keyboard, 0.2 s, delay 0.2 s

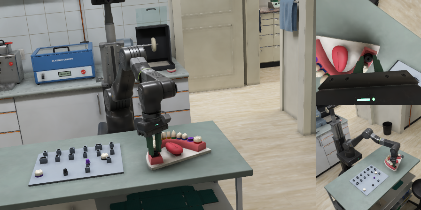R -64 626 1439, 0 100 -1, -74 0 -68, 26. Base. Camera 1567, -3 30 95, 100 8 0

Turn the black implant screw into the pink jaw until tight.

> e23 x9
